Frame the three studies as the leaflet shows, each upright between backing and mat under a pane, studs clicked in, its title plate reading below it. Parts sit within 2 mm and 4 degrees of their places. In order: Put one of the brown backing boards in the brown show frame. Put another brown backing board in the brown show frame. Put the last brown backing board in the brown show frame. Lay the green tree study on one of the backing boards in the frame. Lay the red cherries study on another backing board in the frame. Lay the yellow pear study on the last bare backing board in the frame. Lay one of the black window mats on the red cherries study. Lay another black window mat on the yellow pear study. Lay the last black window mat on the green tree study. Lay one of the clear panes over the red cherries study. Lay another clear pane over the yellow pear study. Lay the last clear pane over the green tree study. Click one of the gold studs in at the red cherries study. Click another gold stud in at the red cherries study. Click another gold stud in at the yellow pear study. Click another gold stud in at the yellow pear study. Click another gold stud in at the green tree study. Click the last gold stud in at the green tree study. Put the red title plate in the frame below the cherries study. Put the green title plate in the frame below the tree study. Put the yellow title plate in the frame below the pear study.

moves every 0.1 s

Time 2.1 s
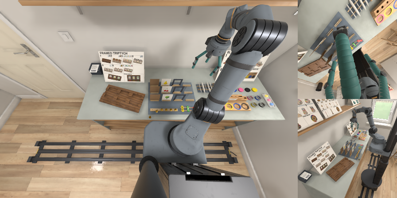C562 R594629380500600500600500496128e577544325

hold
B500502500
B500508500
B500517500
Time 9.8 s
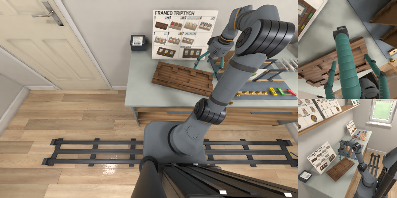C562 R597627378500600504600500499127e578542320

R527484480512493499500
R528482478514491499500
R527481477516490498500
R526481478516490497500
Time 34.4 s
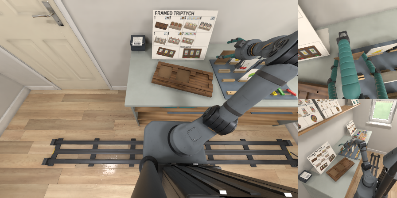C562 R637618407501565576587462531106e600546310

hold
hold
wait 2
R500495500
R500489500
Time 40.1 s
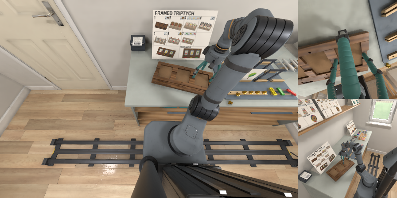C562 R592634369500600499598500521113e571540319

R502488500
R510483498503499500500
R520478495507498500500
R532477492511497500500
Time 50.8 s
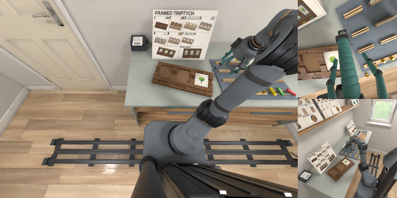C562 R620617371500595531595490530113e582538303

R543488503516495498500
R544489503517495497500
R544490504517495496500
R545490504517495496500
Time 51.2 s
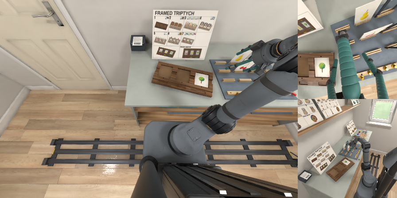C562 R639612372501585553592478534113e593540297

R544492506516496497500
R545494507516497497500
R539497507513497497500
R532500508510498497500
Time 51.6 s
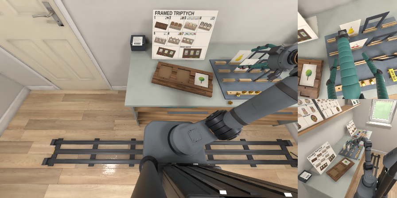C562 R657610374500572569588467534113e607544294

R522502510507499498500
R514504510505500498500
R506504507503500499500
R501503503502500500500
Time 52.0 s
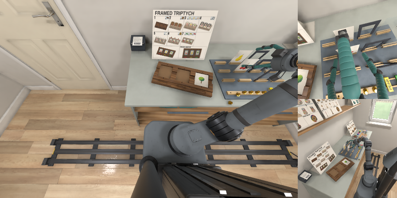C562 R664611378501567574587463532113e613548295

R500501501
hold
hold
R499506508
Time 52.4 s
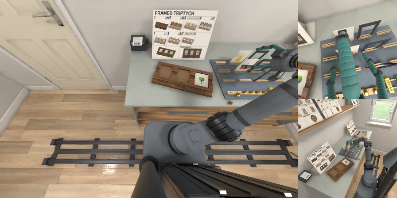C562 R665611378501566575587463532113e613548295

R500512515499500500500
R500514516
R500511512
R500507508
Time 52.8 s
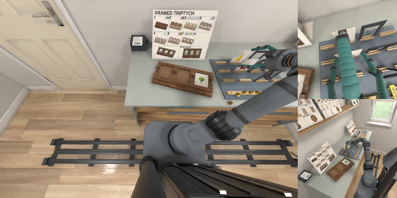C562 R664616384501567574587463533113e615550300

R500506507
hold
R500501502
hold
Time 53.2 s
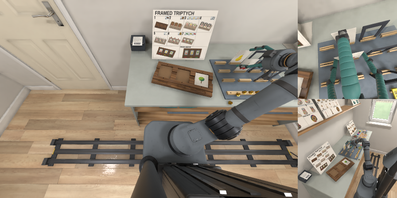C562 R665618386501567574587463532113e616551301

R500500501500500500489
hold
R500500500
hold
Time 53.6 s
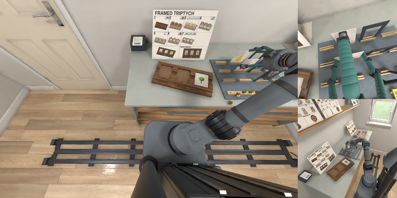C562 R665618386501567574587463532105e616551301

hold
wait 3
R500495500
R500489500
R500483500
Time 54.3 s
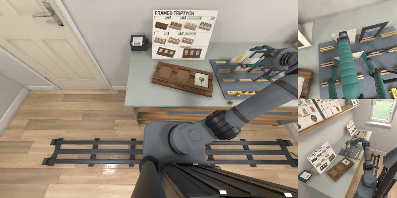C562 R665616386501567575587463532105e615551301

R497481499499500500500
R487482500497501501500
R474485501494502501500
R459490501491503501500
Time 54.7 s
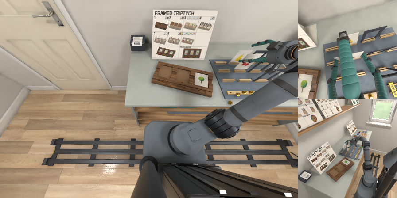C562 R659608386501570572588465533105e609547301

R450495501488503502500
R446499501486504503500
R446501501485505503500
R445503501484505502500
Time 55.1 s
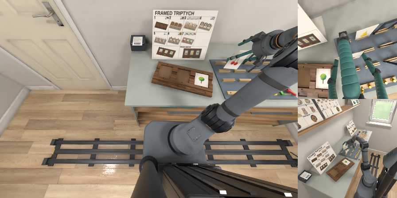C562 R637607386503582558591474532105e592541303

R445504501483505502500
R446505501482505502500
R446505501482505502500
R445506500483506501500
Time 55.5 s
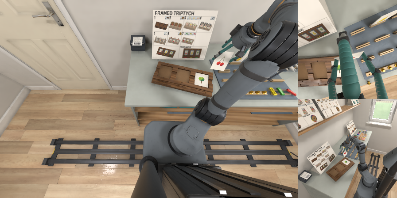C562 R614608387505593536594484530105e578539311

R445506500483506501500
R445506500484505501500
R445507500485505500500
R444508499486505500500
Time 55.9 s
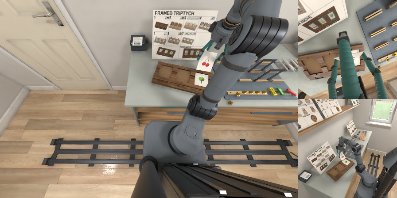C562 R590610387506599513596490525105e567540321

R444508499487504500500
R445507499490503500500
R445507499493502500500
R445506498
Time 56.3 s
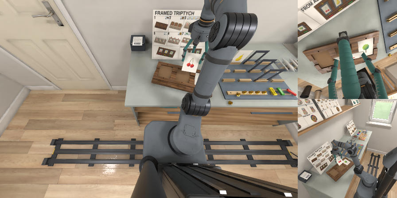C562 R567613387507600499598493521105e556542329

R446507499
R446507499
R449508499
R455509499
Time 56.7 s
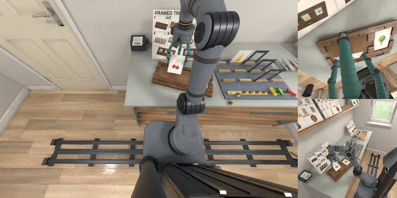C562 R544616386508600498598493521105e545541329

R464509499
R474509499
R483509499
R491507500
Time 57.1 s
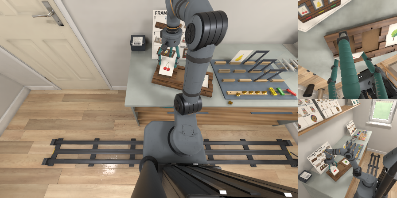C562 R532620386508600498598493521105e539542330

hold
R500501500
hold
hold
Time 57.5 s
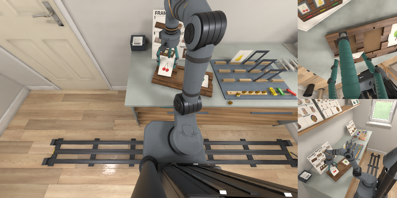C562 R531621386507600498598493521105e539542330

hold
R500503500
R500506501
R499507501
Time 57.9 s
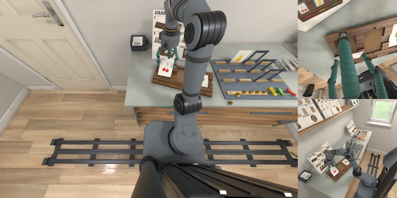C562 R531623386507600498598494521105e539542330

R499505500
R498503499
R498502500500499502500
R499505501501499504500
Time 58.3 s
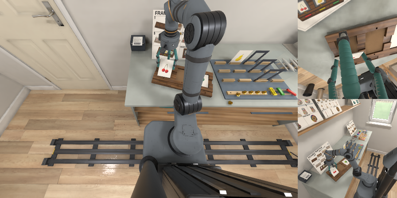C562 R530624386506600498597494522105e539542331

R501509501502500506500
R502512503
R502513505
R501514505
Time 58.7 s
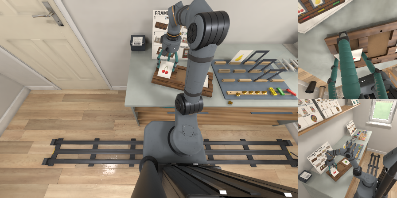C562 R531630387501600499598499522105e541542331

R501514504
R500512503
R500509502
R500506501
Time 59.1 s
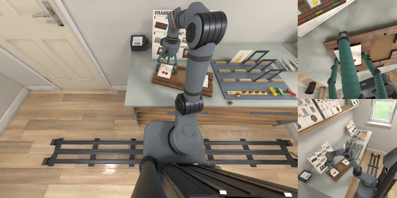C562 R532634389501600499598499522105e541543333

R500505501
hold
hold
hold
R499500500500501500508
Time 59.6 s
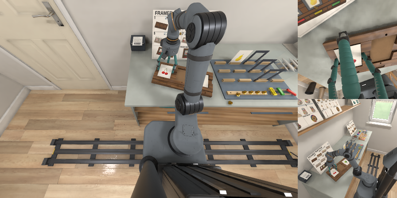C562 R532635389501600499598499522105e541543334

hold
hold
hold
hold
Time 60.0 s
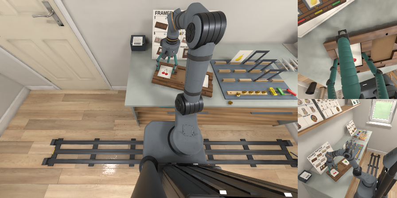C562 R531635389501600499598499521113e541543334

hold
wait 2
R500497500
R500493500
R500490500
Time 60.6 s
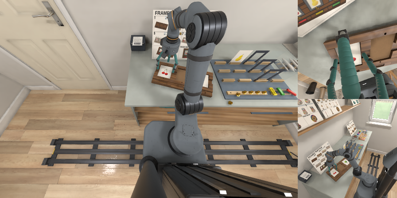C562 R531633389501600499598499521113e541543333

R503488500
R514485501
R527483502
R541484503
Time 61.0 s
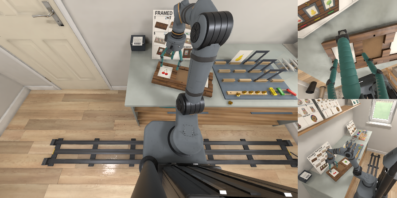C562 R539627389501600500598499521113e544542332

R549486503
R552489503500500500500
R554490503
R554492503
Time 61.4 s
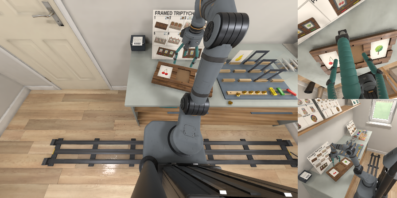C562 R562622390500600500598500521113e555543332

R553492504502499500500
R553492504506498500500
R553491503509497499500
R553490503512496499500
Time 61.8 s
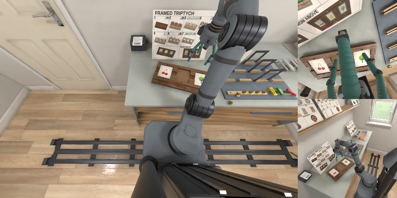C562 R582619392500600507597498524113e566543329

R553491503514496499500
R554491503515496498500
R554491503515495498500
R554491503516495498500
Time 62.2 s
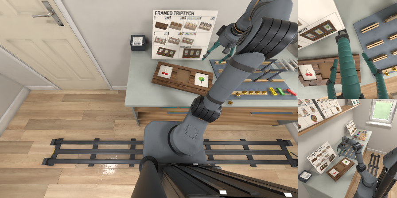C562 R608614393501595530595490531113e577542320

R554491503517495498500
R554491503517495497500
R554493504517495497500
R553494504517495497500
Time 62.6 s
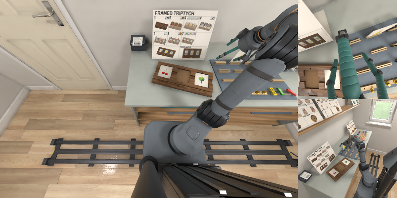C562 R632611394501585552592478534113e590542312

R554494504516496497500
R553495505515496497500
R551497507515497497500
R545499507512498497500
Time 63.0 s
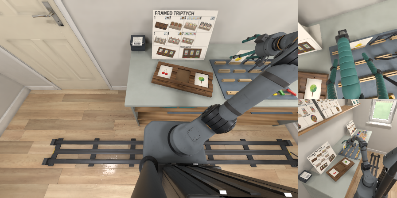C562 R654610396501573568589468533113e605548309

R538500507510498497500
R526502509507499498500
R518504509505500499500
R508503507
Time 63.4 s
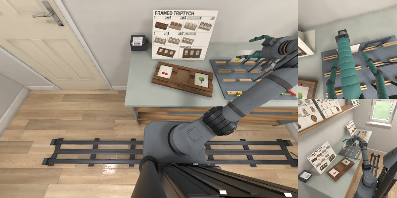C562 R665611399501567574587463532113e615554310

R502502503502500500500
hold
R499500501
R500500501
